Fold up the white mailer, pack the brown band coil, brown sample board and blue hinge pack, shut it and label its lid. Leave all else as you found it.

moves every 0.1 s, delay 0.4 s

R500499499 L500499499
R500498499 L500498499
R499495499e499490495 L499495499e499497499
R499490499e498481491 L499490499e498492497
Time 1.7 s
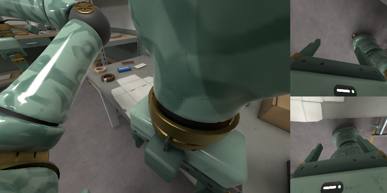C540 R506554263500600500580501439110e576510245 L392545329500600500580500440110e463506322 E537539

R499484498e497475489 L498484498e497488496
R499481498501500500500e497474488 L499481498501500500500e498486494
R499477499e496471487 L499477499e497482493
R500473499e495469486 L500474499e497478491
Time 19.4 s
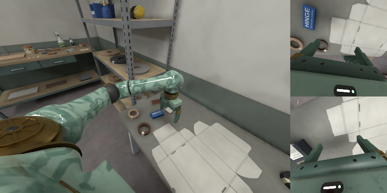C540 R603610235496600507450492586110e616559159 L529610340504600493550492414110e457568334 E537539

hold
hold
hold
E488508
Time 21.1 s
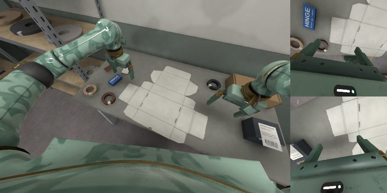C559 R583602293493600504413492548110e633552235 L465602345507600496587492452110e406560303 E506559

R494543488500499500460 L497543500500498500460
R492553484500499500460 L496553500500498500476
R493551485 L496551501501498500500
R494547488501499500500 L497548500
R496543491 L498543500500499500500
R498539495 L499538500
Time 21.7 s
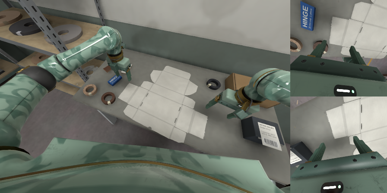C559 R582611291493600503412492547075e632554234 L465611345507600496588492453070e406565301 E506559

R499534498 L500532500
R500520500 L500519499
hold
L500500500501500500500
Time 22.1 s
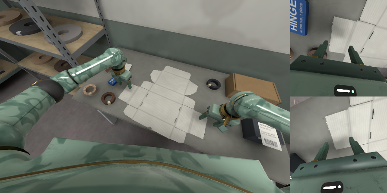C559 R580631287493600504412492546066e630562231 L463631345507600496589492455066e408575296 E506559

R500499499
hold
R500501500 L500501499
R499507500 L500508499
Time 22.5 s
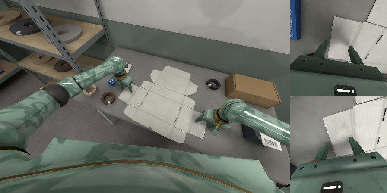C559 R580641286493600504412492546066e628567231 L463640345507600496589492455066e410579294 E506559

R497513500 L501515499
R496511501 L503513498
R495504503 L504505497
R495501503 L505501497
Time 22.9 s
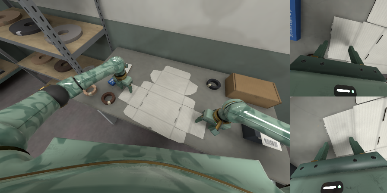C559 R580641286493600504412492546066e628567231 L463641345507600496589492455066e410579294 E506559

R495501503 L505501497
hold
hold
hold
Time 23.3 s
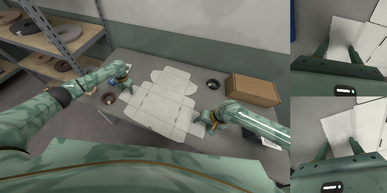C559 R578644287494600504412493547066e627570232 L464645344506600497589493455066e412581294 E506559

R497498502 L503497498
R496494502 L504493498
R494488503 L506488497
R493484503 L508485495
R491482505 L510483494e500498501
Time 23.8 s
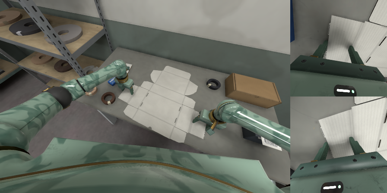C559 R578644287494600503412493547067e626571232 L465645344506600497589493455067e412581294 E506559

R488482506 L512483493
R486481507 L515483493
R484482507501500502507 L517483492
R482484509 L519485490
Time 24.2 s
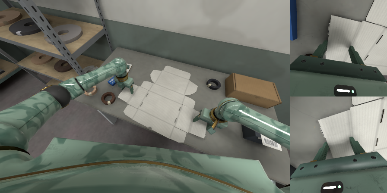C559 R577641287495600503412494546068e627570233 L465641344505600497589494456068e411580294 E506559

R481486509502499504500 L520487489498501496500
R481489509503499507500 L519490490497501494500
R482492509504500509500 L519492490496500491500
R480494510505500510500 L520494489495500490500
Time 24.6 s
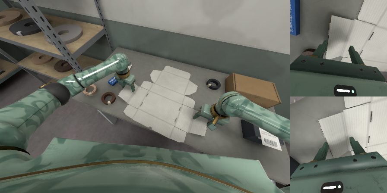C559 R574633289496600503412495547068e627569237 L468633343504600498590495456068e412578296 E506559

R481495509505500509500 L518496490495501491500
R496497502502500505500 L503498498497501495500
R515497492499500501510 L485498508500500500500
R528495485493499498500 L472495514502500504500
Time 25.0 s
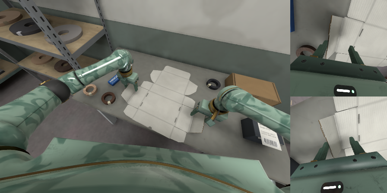C559 R568627292491599505412490546067e625570240 L474627340509600496589490456067e413576298 E506559

R527493480489498498493 L468492511503500505500
R504498471488499501500 L474498486502500504500
R478504461489499503500 L481505460
R463508456490499503500 L486509445500500501500e469509475
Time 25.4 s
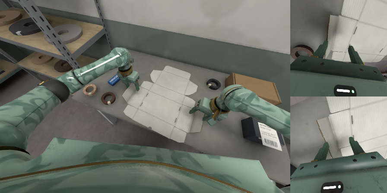C559 R569624291486599506413485546076e628565236 L474625339513599494589485456066e410574297 E506559

R461511461491499503500 L491511445500500501500
R462521477498500500500 L503520454
R466530493506500496500e477541504 L514530466
R473535503513501493500e474542499 L519536477
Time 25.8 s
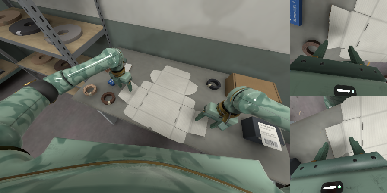C559 R569624281485599492412490546067e629563235 L465624334508600496589491456066e402574293 E506559

R480535507516502492500e475536494 L518536486
R487526506512501495500e483524494 L512527492
R493516504505500498500e490513496 L507516496
R495507503 L506507497
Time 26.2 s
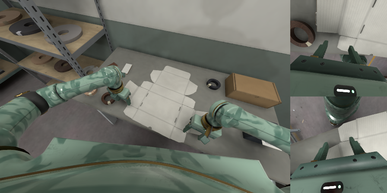C559 R554633271486598489412492546067e623576238 L465633315507600497589492455066e397580286 E506559

R494502504 L506502497
R493500504 L507500497
R495500503 L506500497
hold
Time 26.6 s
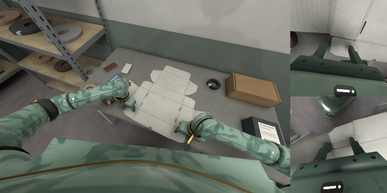C559 R548644273493600503412492546067e615586236 L470644311507600496589492455066e402586283 E506559

R499500501
hold
hold
R498496502 L503496498
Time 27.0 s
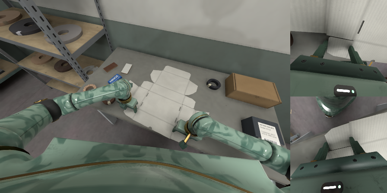C559 R546645274494600503412493546067e613588237 L473645311506600496589493456067e403587283 E506559

R496491502 L505491497
R495486503 L506486497
R493484503 L507484496
R492483504 L509483494
R492484504501500502500 L508485495
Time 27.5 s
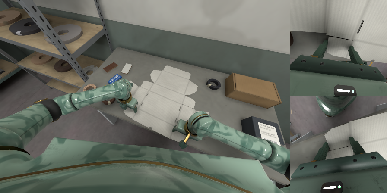C559 R546644274494600503412493546068e613588238 L473644310506600497589493456067e403587283 E506559

R502495499503500505500 L499496500497500494500
R511507494504500509500 L489508505496500491500
R510515494506500511500 L490516504495500489500
R502515498507500512500 L498515501494500488500
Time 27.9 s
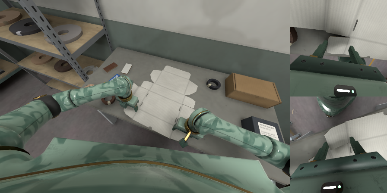C559 R544637275494600503412494546068e612587242 L474637310505600497589494456067e404584287 E506559

R495507503506500511500 L504507498494500489500
R491495505505500510500 L508495496495500490500
R490481505502499512500 L511481494495500489500
R486470506499497516490 L515471491494500488491
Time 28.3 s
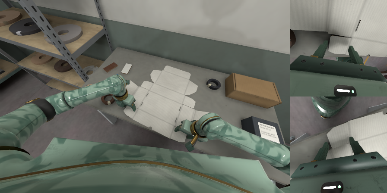C559 R547641273483598509413481545067e618583233 L472641311517598491588481456066e399585282 E506559

R480468510495495519500 L521469487493500487500
R478473512493493518491 L522474488494500489491e502502500
R476480513494494515500 L524481488495500491500
R474489513497495512500 L526489486496500493500
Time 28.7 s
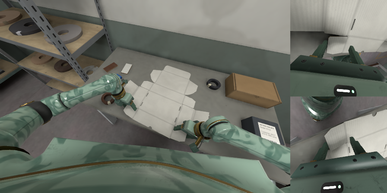C559 R545637275468594513417466543069e622579229 L474637310531594485584465458066e396585280 E506559

R473499513 L527499485498500496500
R473507513 L526507486
R476514512504503498500 L523513488500500499500
R480519510508506496500e477526498 L520518489
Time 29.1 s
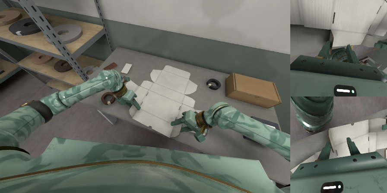C559 R535627280447585502423450540051e623576234 L484628305544587478578450462050e397585280 E506559

R485520507511508494500 L515520491
R489520505511508494500 L511520494
R493517503510507496500 L507517497
R496512501506504497500 L503512498
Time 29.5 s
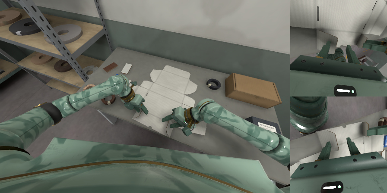C559 R525631285445583505424448539050e615585241 L494631300547585477577448462050e403590280 E506559

R502495499496499498500 L498495500502500503500
R507480496486494498500 L493480503504500507500
R518472492481492496500 L483471510506500512500
R527471486479493493500 L473472514507500515500e493476522
